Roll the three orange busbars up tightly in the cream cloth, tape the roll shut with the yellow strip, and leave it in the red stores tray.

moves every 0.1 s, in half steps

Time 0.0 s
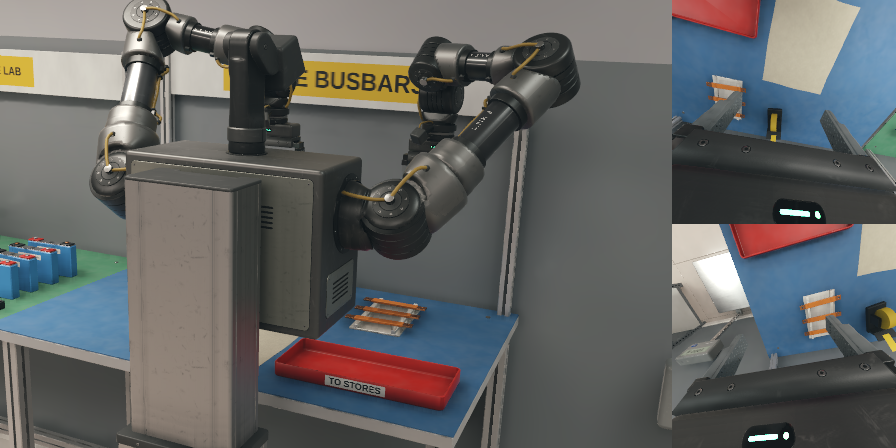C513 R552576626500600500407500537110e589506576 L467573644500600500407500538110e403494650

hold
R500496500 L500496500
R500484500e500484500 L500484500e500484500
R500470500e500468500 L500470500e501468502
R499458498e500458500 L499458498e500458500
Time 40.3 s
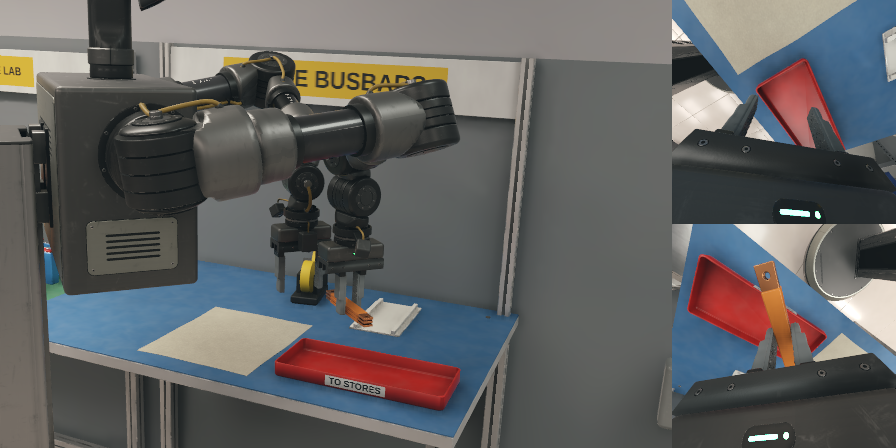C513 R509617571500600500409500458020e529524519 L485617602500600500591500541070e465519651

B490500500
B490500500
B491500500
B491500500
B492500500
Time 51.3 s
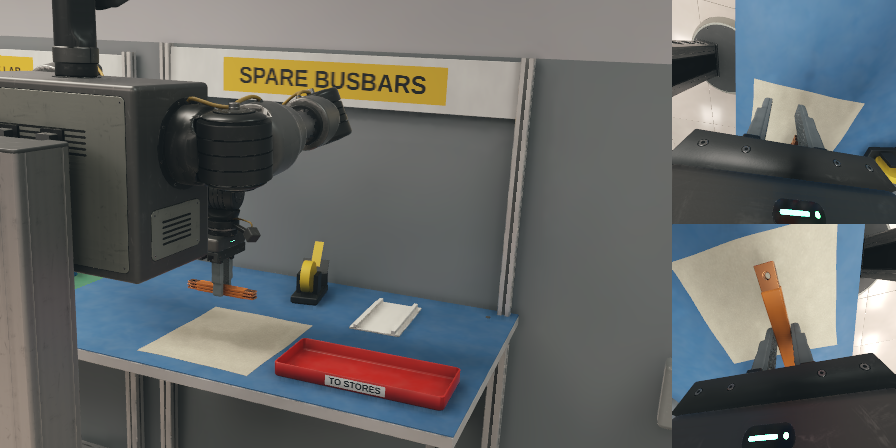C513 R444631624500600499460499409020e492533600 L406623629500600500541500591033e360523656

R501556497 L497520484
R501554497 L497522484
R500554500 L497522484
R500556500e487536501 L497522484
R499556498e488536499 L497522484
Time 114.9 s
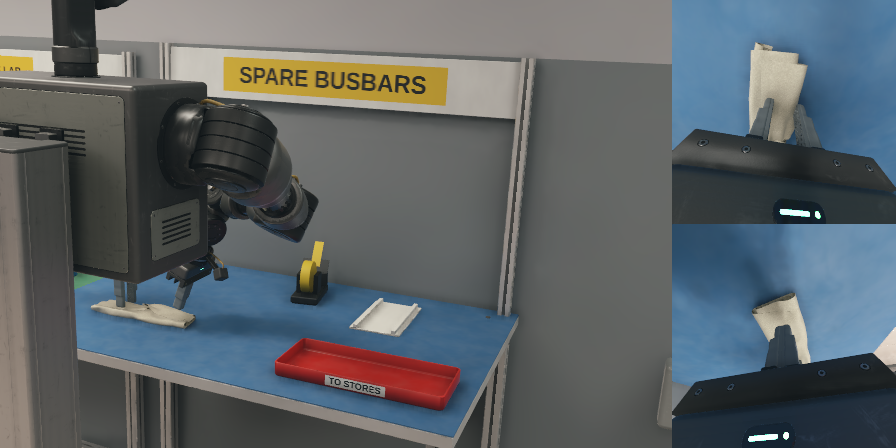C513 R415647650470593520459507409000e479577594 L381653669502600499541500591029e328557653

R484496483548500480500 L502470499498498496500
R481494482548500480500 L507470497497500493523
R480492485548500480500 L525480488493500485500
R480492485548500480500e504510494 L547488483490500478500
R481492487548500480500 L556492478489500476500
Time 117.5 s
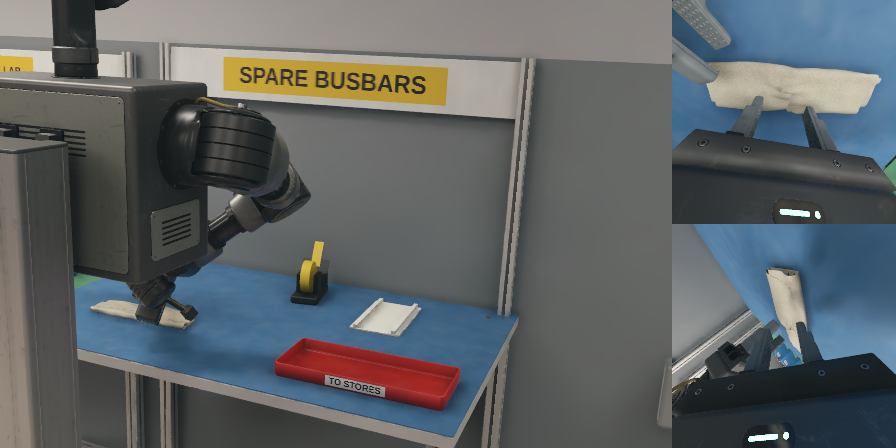C513 R407644643488551585476582447034e474567599 L396648662501600501411500546056e340556655

L499536498
L500530500
L500518500
L500508500
L499504498500500500490
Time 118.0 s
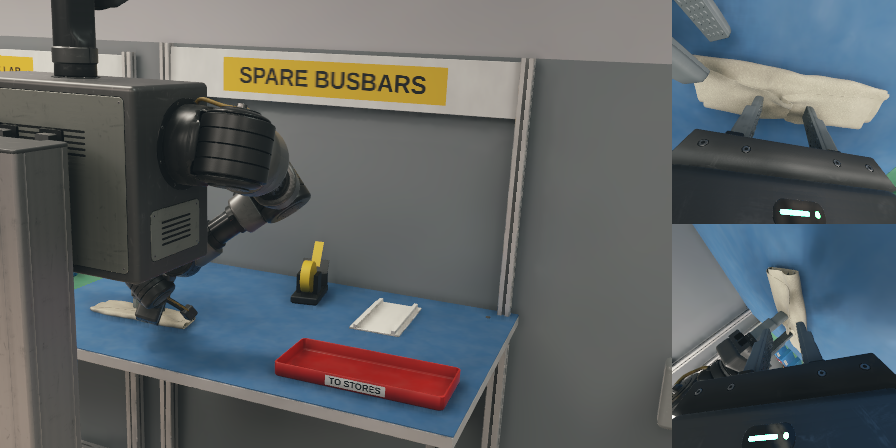C513 R406644643488551585476582447034e474567599 L396653662500600500409500540056e342560654

hold
hold
hold
hold
hold
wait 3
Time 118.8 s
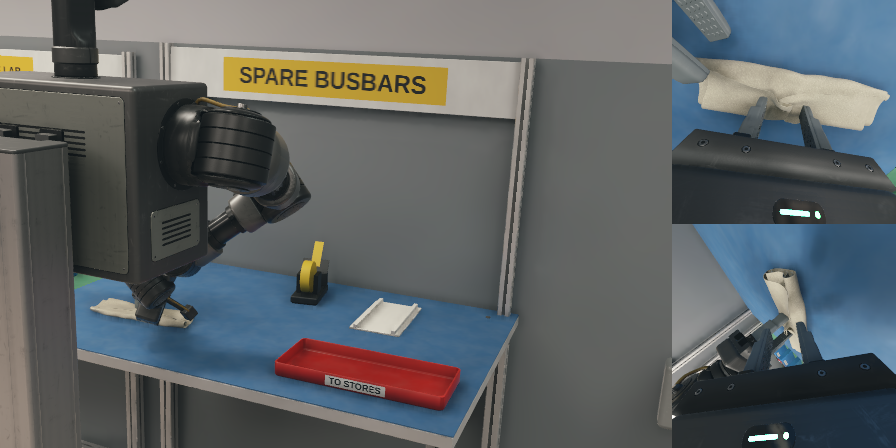C513 R406644643488551585476582447034e474567599 L396653662500600500408500540046e342560654

hold
hold
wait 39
L500504500501500502490
hold
hold
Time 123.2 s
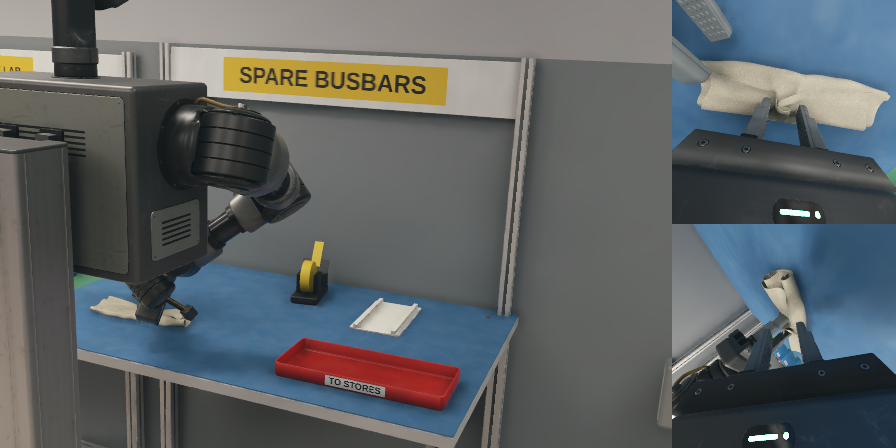C513 R406644643488551585476582447034e474567599 L396653662500600500408500540037e342560654

L498506501500500500497
L498506501500500500490
hold
L497504499500500500509
hold
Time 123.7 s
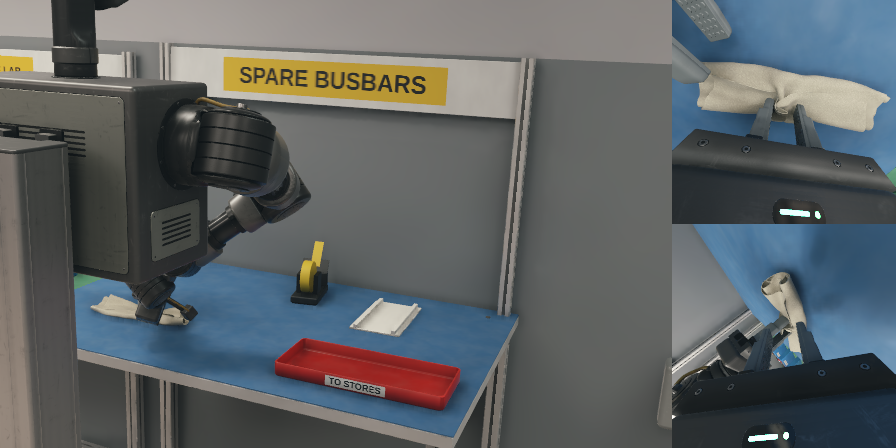C513 R406644643488551585476582447034e474567599 L396653662500600500408500540035e342560654

hold
hold
L500504500501502502490
hold
L498506501500500500500
hold
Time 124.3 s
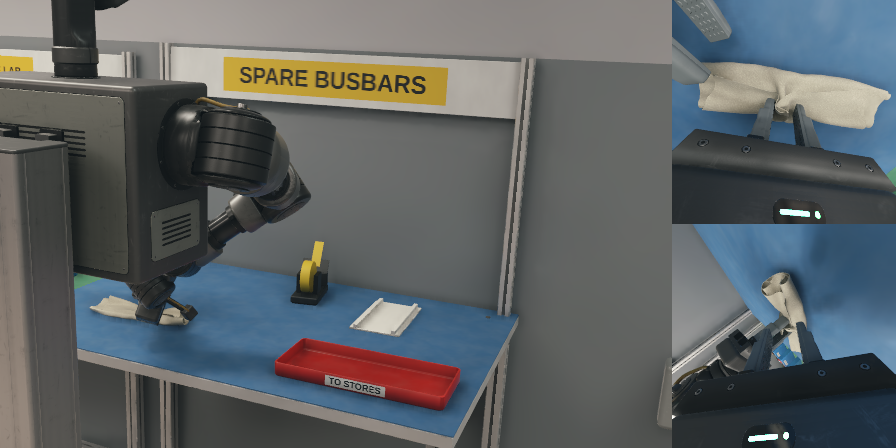C513 R407644643488551585476582447034e474567599 L396653662500600500409500541026e342560654

hold
hold
L498504501500500500490
hold
hold
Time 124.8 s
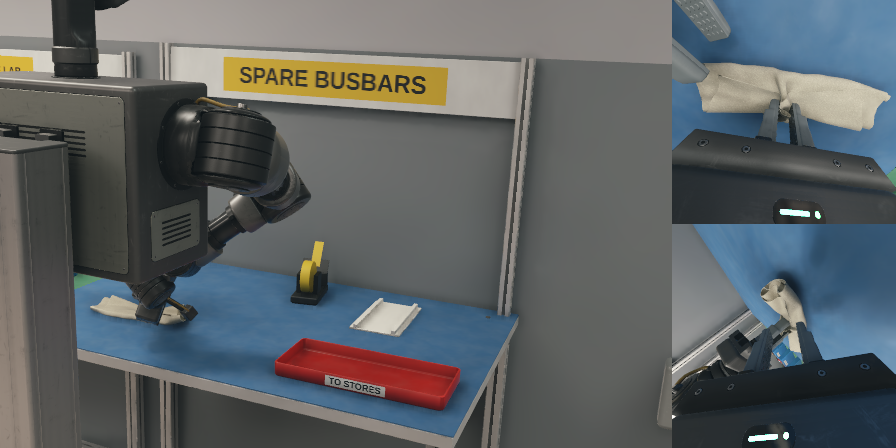C513 R406644643488551585476582447034e474567599 L396653662500600500408500540016e342560654

hold
L500504500501500502492
L500504500501500502492
hold
hold
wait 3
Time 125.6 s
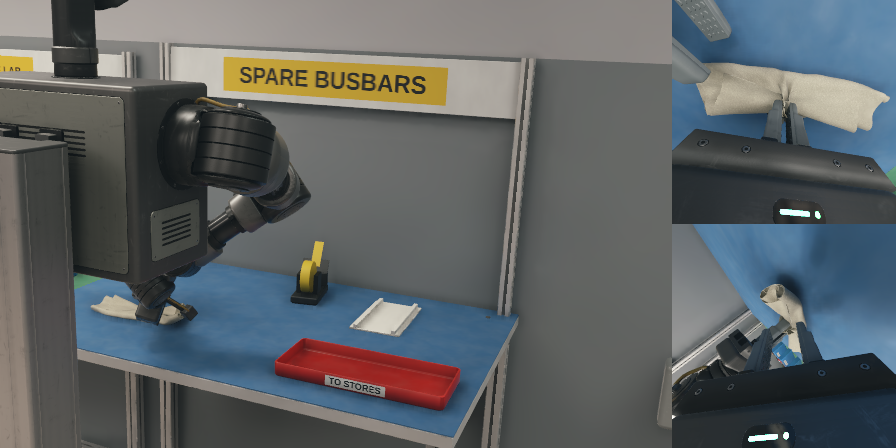C513 R406644643488551585476582447034e474567599 L396653662499600500408499540008e342560654

hold
hold
hold
hold
hold
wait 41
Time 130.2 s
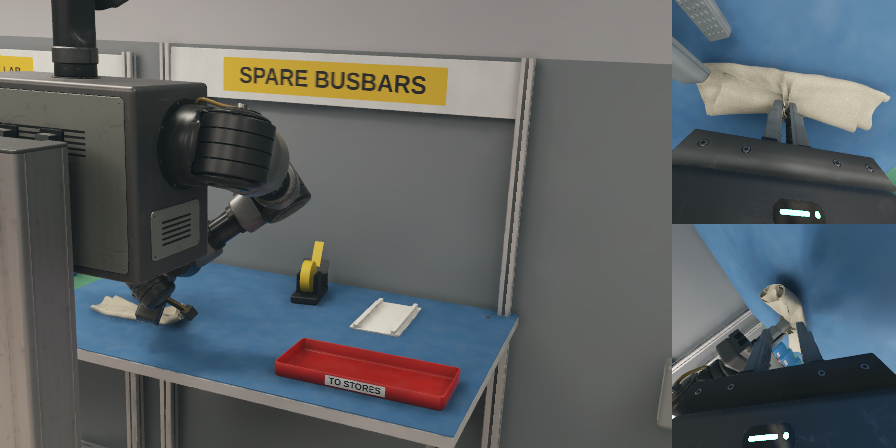C513 R406644643488551585476582447034e474567599 L396653662499600500408499540008e342560654

L498500501
L499492503
L500482504
L503474505
L503474505
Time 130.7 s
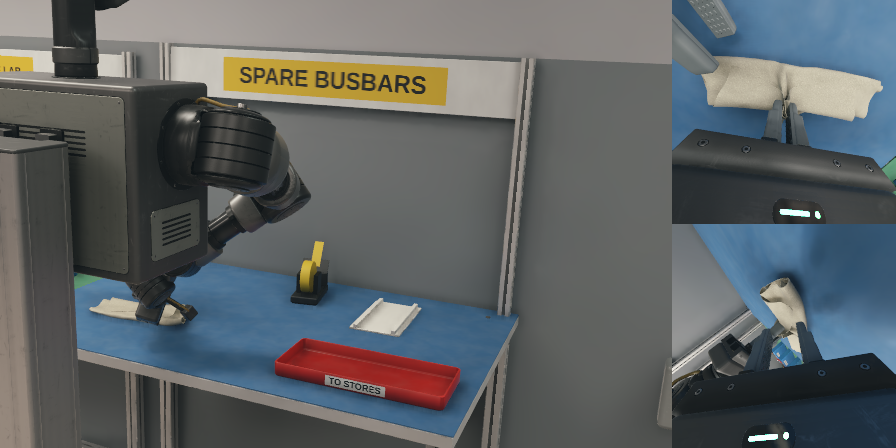C513 R406644643488551585476582447034e474567599 L397649663499600500408499540008e342558655

L504478505
L502484504
L502490504
hold
hold
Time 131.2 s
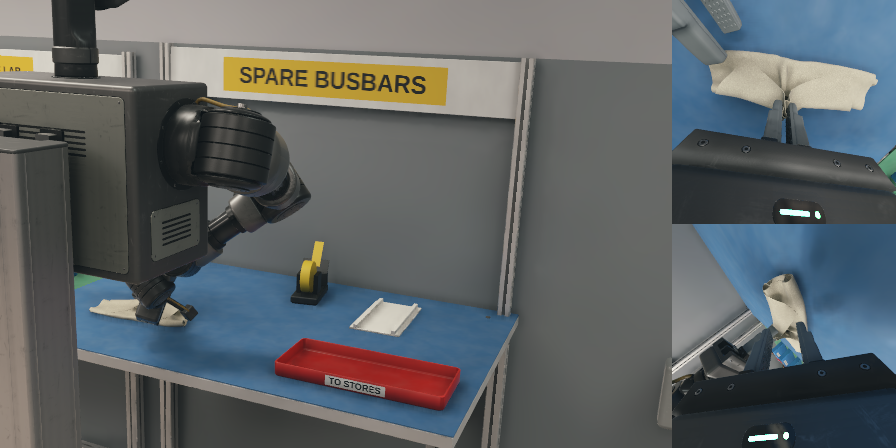C513 R406644643488551585476582447034e474567599 L397646664499600500409499540008e342556655

hold
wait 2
R518492483498500501500
R538484467495500503500
R546480461492500506500
R546480461490500507500 L502496499e501490502
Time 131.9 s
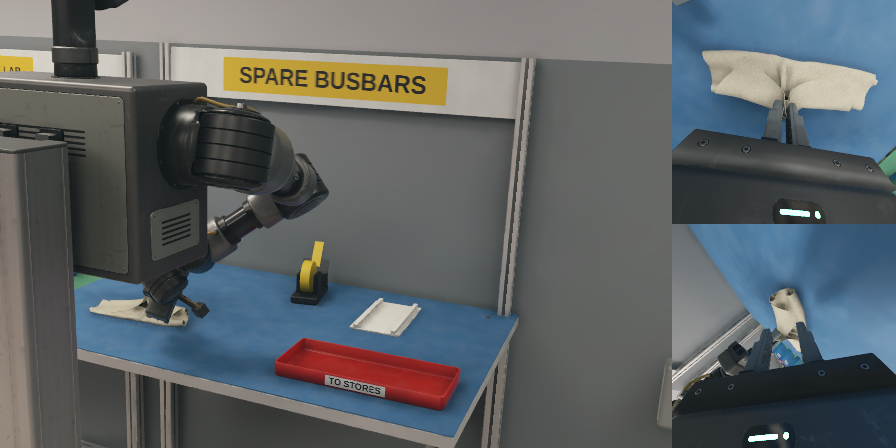C513 R414641636487555582474578443034e482565598 L397646664499600500408499540008e342556655

R547480469488498508500 L502486499e500474504
R549480477484496512500 L501474502e501462506
R552480483479494516500 L502470504
R555478490475494518500 L502470504
R556478492474494521500 L502470504e495470503
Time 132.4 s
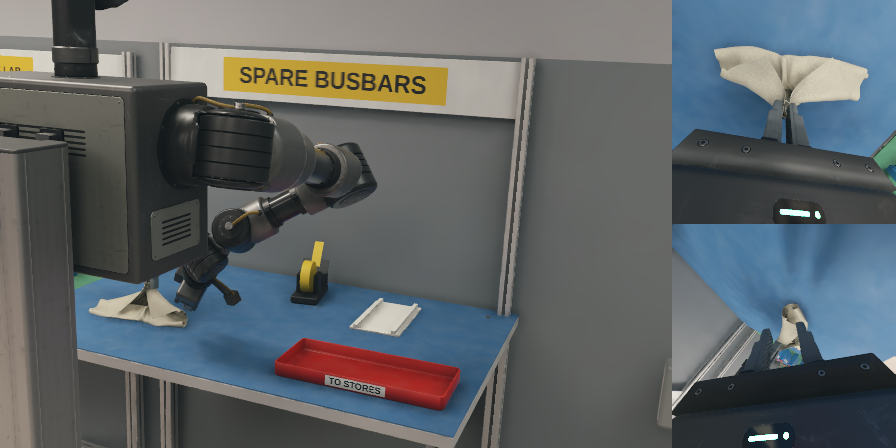C513 R428635631475567570467562429034e505558593 L397640664499600500408499540008e343549657

R557478494474494521500 L502466504e497460503
R556478492474492521500 L501468502e499466503
R551478492476494520500 L501470502500500500500e501476502
R531486495484496512500 L502468504e498478501
L502468504e503468503
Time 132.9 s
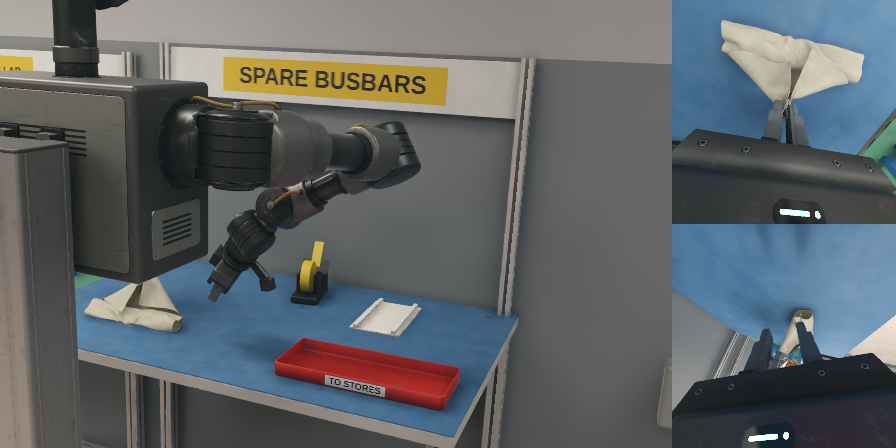C513 R440630629462574556463543418034e523546583 L398632665500600500409499540008e342541657

R500502500 L502470504e505462502
L502470504e504464500
L501470502
L503468503e502472499
L502468504e504462498
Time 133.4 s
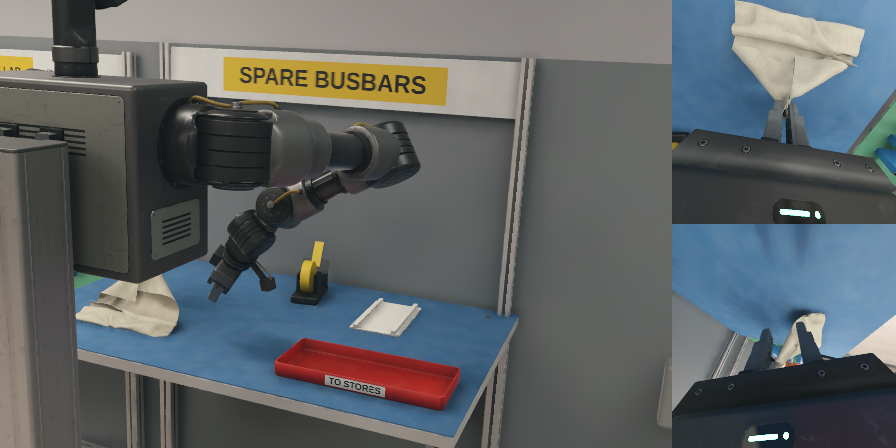C513 R440630629461574555463542417034e523546583 L398623666500600500409500540008e343532657

L501472502e499466498
R500500500 L501482502
hold
hold
hold
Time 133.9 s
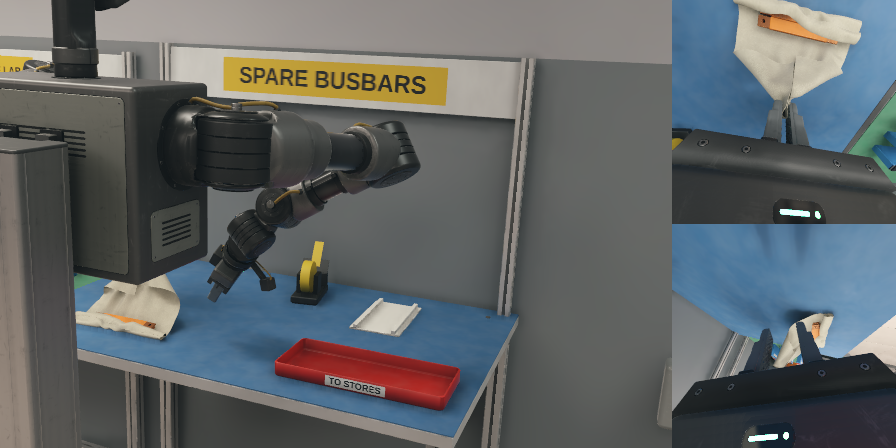C513 R440630630461574555463542417034e523546583 L398620666500600500409500540008e343528657

hold
hold
hold
hold
hold
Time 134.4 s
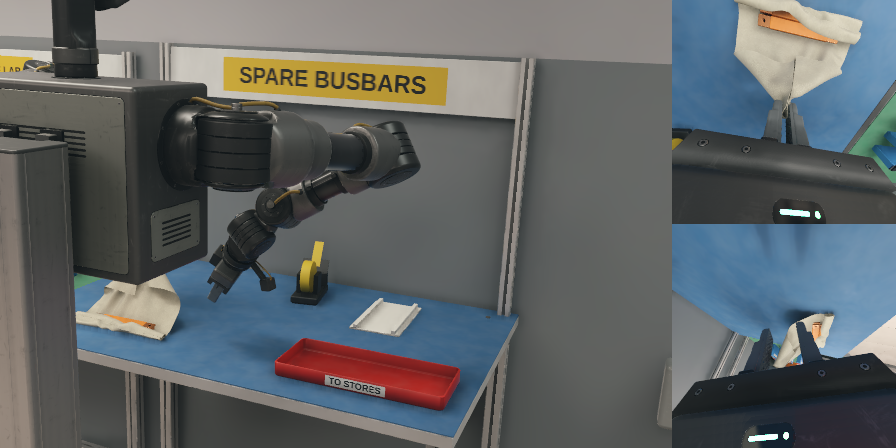C513 R440630629461574555463542417034e523546583 L398620666499600500409500540008e343528657

hold
hold
L500498500
hold
hold
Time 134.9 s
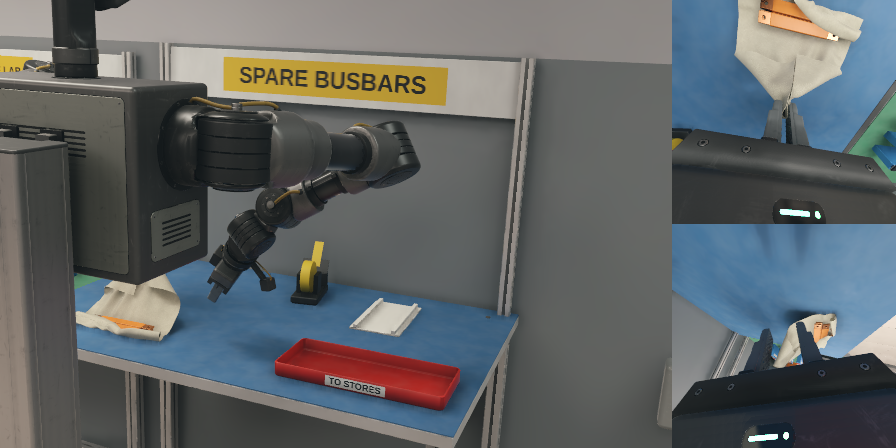C513 R440630629461574555463542417034e523546583 L398620666499600500409500540008e343528657

hold
hold
hold
hold
hold
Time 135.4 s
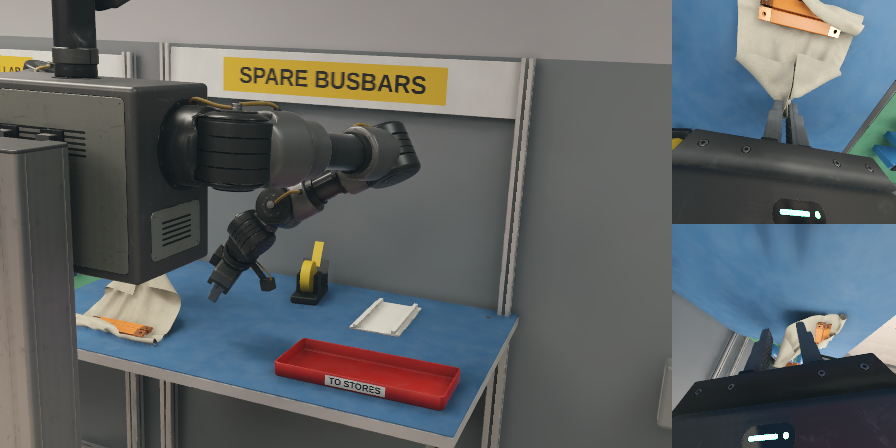C513 R440630629461574555463542417034e523546583 L398620666499600500409500540008e343528657

hold
hold
hold
hold
hold
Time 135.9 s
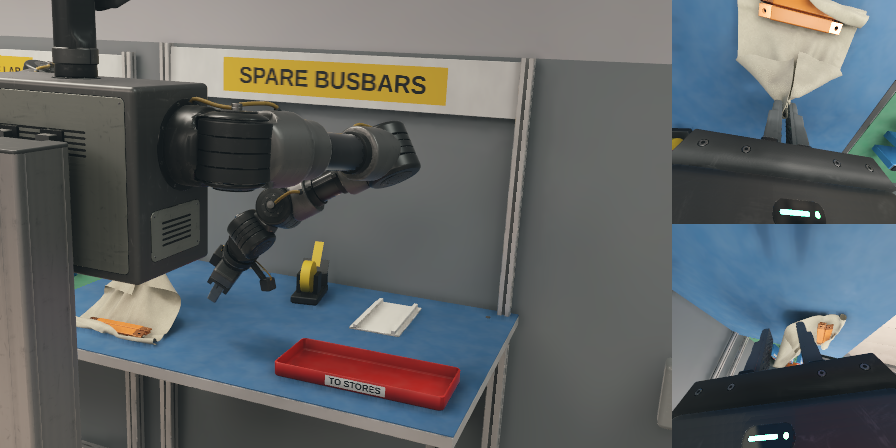C513 R440630629461574555463542417034e523546583 L398620666500600500409500540008e343528657

hold
hold
hold
hold
hold
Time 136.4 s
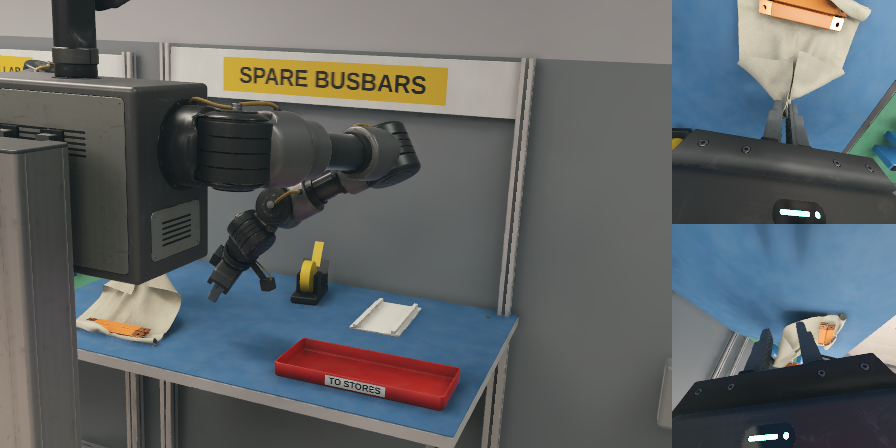C513 R440630629461574555463542417034e523546583 L398620666500600500409500540008e343528657

hold
hold
hold
hold
hold
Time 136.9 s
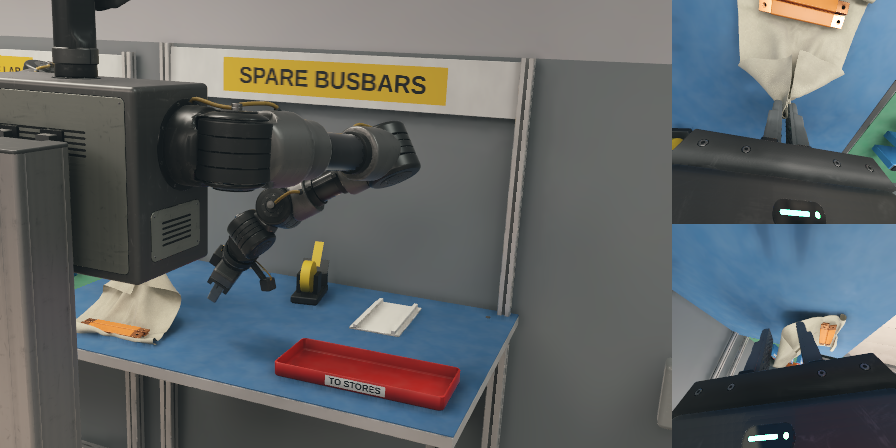C513 R440630629461574555463542417034e523546583 L398620666500600500409500540008e343528657

hold
hold
hold
hold
hold
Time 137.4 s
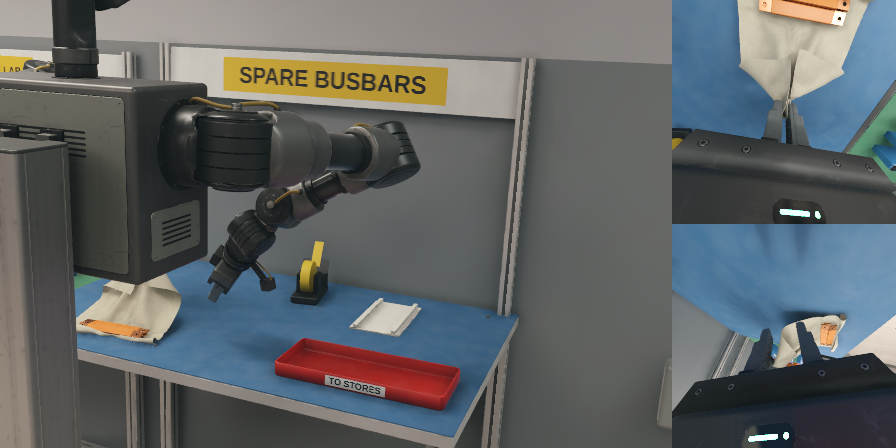C513 R440630629461574555463542417034e523546583 L398620666500600500409500540008e343528657

hold
hold
hold
hold
hold
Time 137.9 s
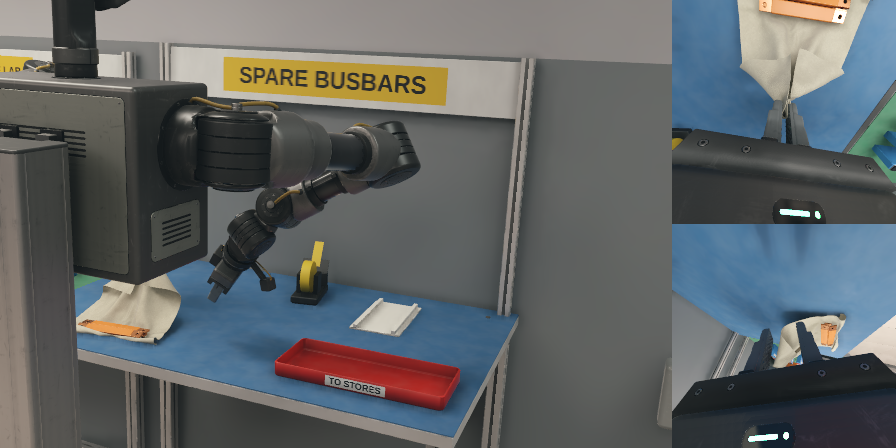C513 R440630629461574555463542417034e523546583 L398620666500600500409500540008e343528657

hold
hold
hold
hold
hold
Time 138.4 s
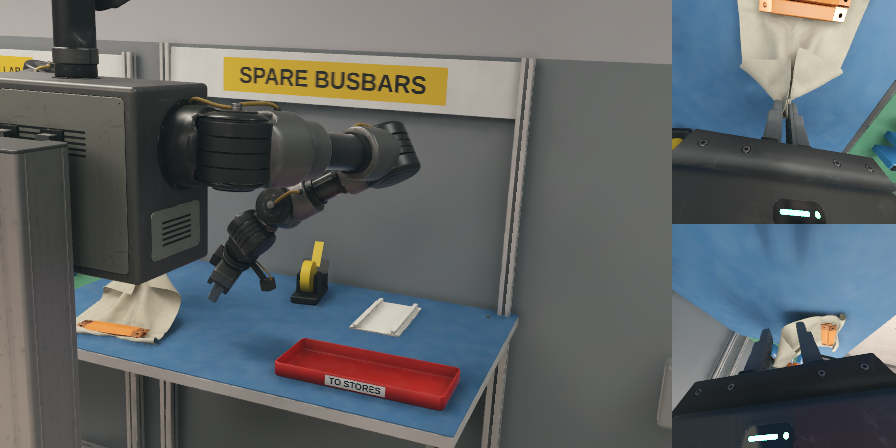C513 R440630629461574555463542417034e523546583 L398620666500600500409500540008e343528657

hold
hold
hold
hold
hold
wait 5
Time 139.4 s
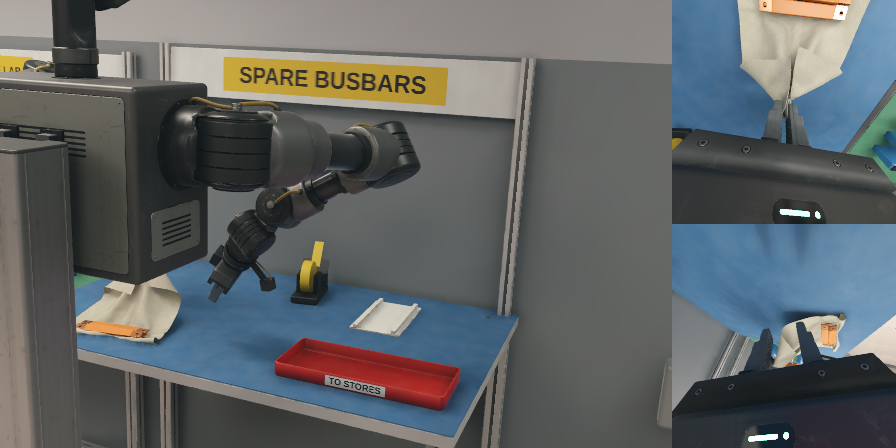C513 R440630629461574555463542417034e523546583 L398620666500600500409500540008e343528657

hold
hold
hold
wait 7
L509514520
L518530540
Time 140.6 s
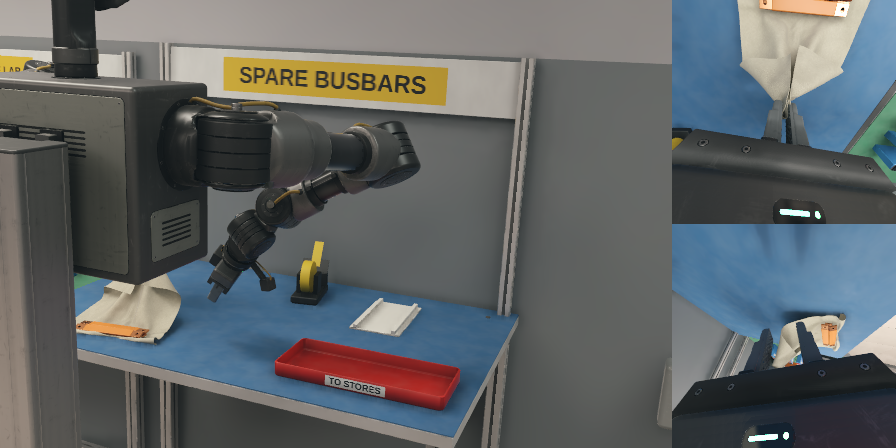C513 R440630629462574555463542417034e523546583 L399621668500600500409500540008e344528657

L521538545
L520540544502500499500
L518546538504500498500
L513550534505500497500
L512550530507500497500
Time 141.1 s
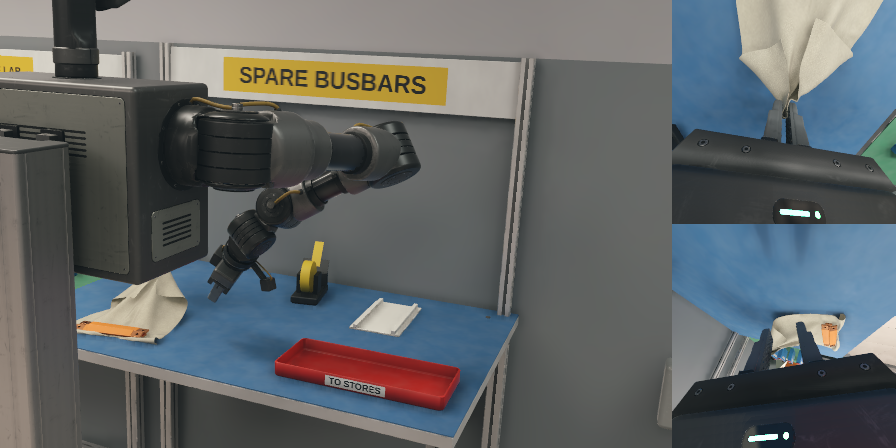C513 R440630629462574555463542417034e523546583 L404633679500600501408500540008e353537657

L513550527507500497500
L511552524505500497500e522530496
L509552520505500497500
L507548515505500497500
L502548510505500497500
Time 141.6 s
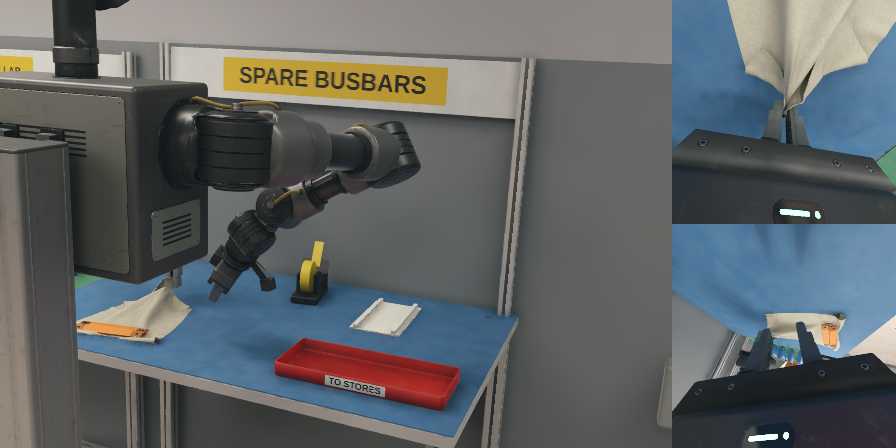C513 R440630629461574555463542417034e523546583 L406647685502600506408500540008e358547656

L504546509505500497500
L504544509505500497500
L503528505
R499500503500500500466 L501508502502500499533
R485504516
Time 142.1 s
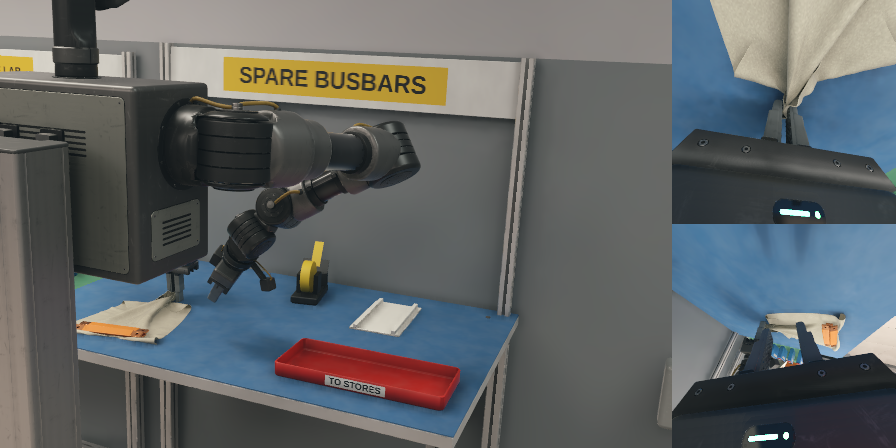C513 R440630630461574555463542417034e523546584 L407656687504599509408500540008e360553655

R470508529 L500494500
R464510536497500499500 L499472503
R463510539 L500450504502504499495
R464510536497502499500 L493450499507520497500e465452510
R465510534497502499500 L484466490513540494494
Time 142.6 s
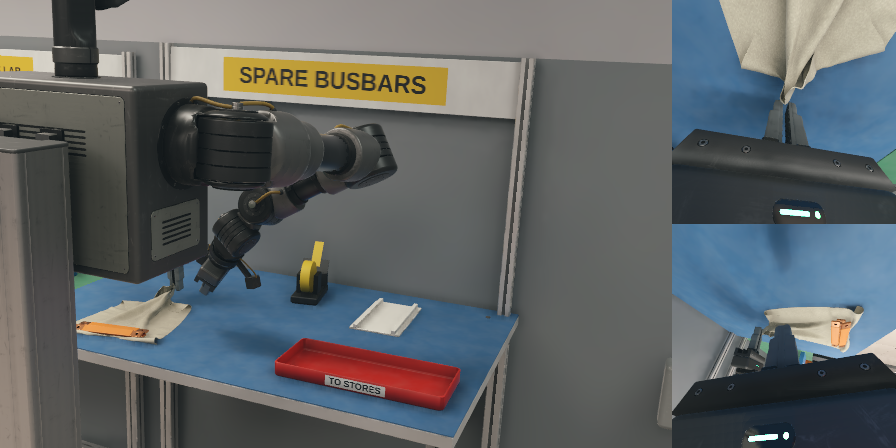C513 R431633639462575554463541417000e513548591 L407648688506599512411500546000e356546656

R466510536 L475478483517558490500
R470510531e461504520 L473488484517558490500
R483504516e477496513 L485496491510532493495
Re495500503
R504498500498500501500 L504500498
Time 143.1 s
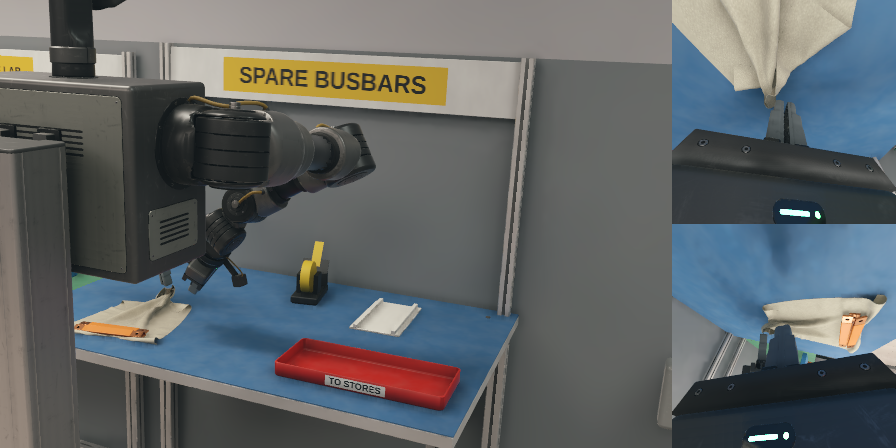C513 R425635645463576553463540417000e505549594 L402645685518597519433498574000e342542657

hold
hold
R497500499
hold
R494504511 L490500493505516496500
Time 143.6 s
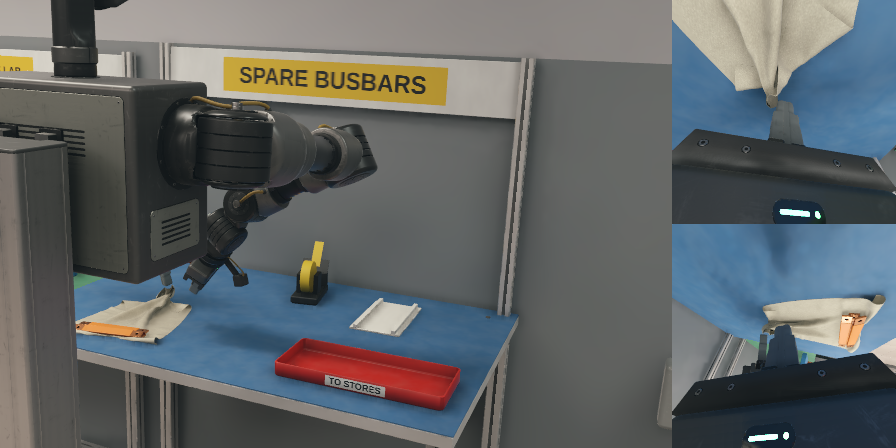C513 R425635645462576553462540416000e505549594 L402645685518597519433498574000e341542657

R487512530 L479498483509542491500
R476518540501500497500 L467498476515558489500
R471518542 L461500474516562486500e408514483
R472518544501502497500 L461500472514562487500
R476518544501502497500 L463498473516562486500
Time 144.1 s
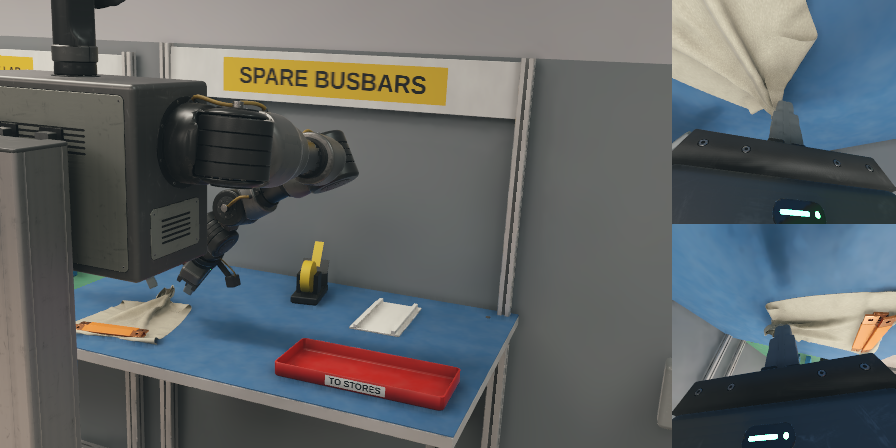C513 R419639656464577553463541417000e495553598 L394645679536592517476492597000e321543654

R479520541501500497500 L466500469516564486500e421516472
R480518542 L466500469514564487500e430516473
R478516543501502497500 L464498470514562487500
R475518542501502497500e445514510 L462498471516562486500
R481512531 L472498478513546490500
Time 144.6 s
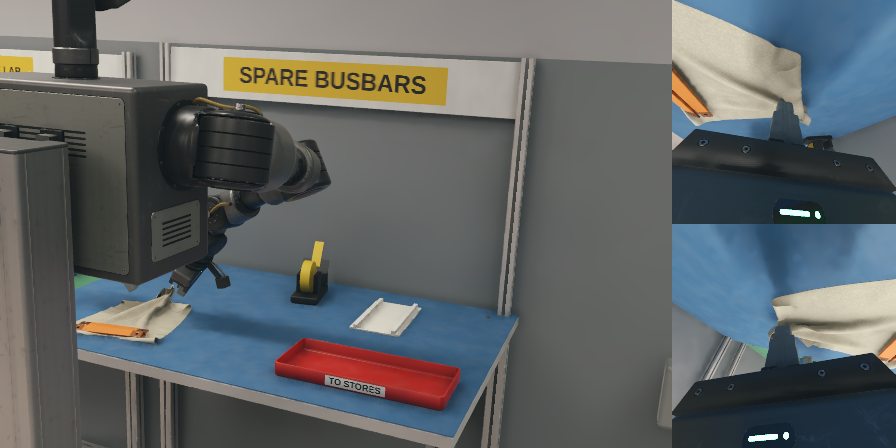C513 R413645668466577554463542417000e482558600 L384644671553585503532477592000e303546647

R492504512 L489500490505520496500
R503500501
hold
hold
hold
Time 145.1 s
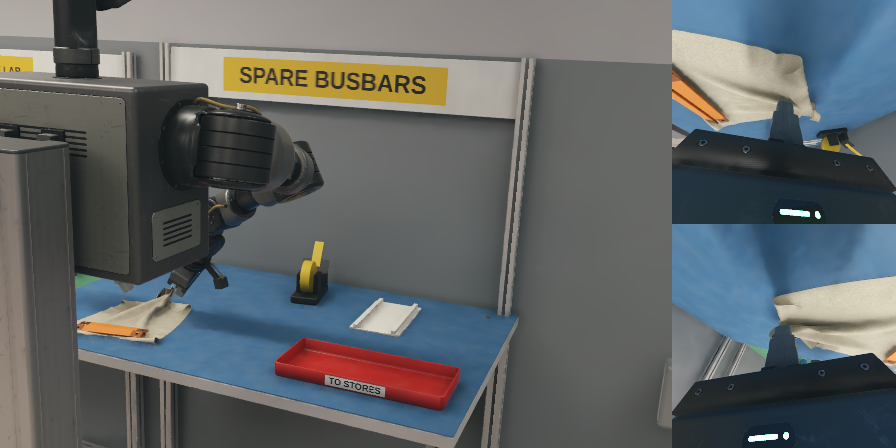C513 R413645669466577554463542417000e480559601 L383644669555584500539474588000e302545646

hold
L496500502
hold
hold
hold
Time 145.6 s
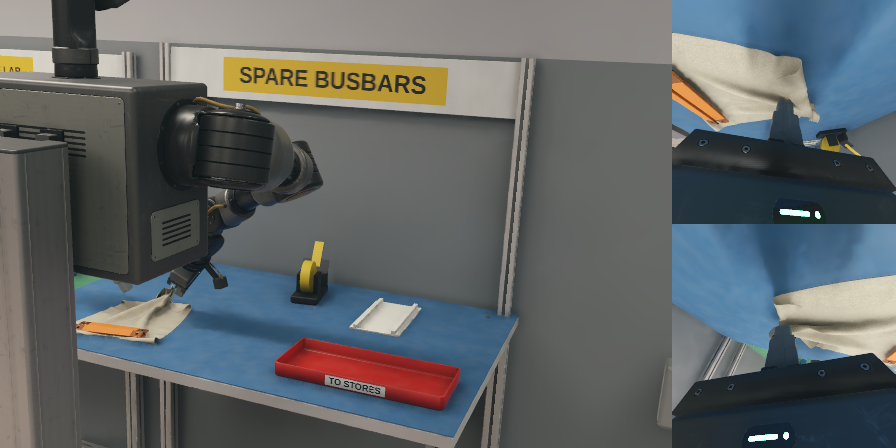C513 R412645669466577554463542417000e480559601 L383645670555584500539474588000e302545646

hold
R496502502504500498500 L505504497504500498500
R487508506515500493500 L526514495512500497500
R480516509522500490500 L541524492517502494500
R485524507516500492500 L528528494
